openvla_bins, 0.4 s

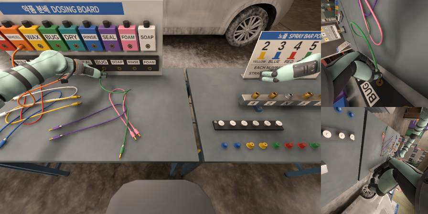R 347 -111 393, 1 -30 95, -94 31 11, 0, tips 15 31 90, 16 48 92, 5 37 63. L -316 -179 637, -2 -29 96, -95 -29 -11, 6, tips 16 -31 105, 15 -51 93, 4 -49 106. Base. Head 0 45. Camera 1329, 0 -59 -81

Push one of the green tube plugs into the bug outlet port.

128 128 128 128 128 128 0 128 128 128 128 128 128 128 128 128 128 123 132 128 128 129 0 128 128 128 128 128 128 128 128 128 128 128 128 128 128
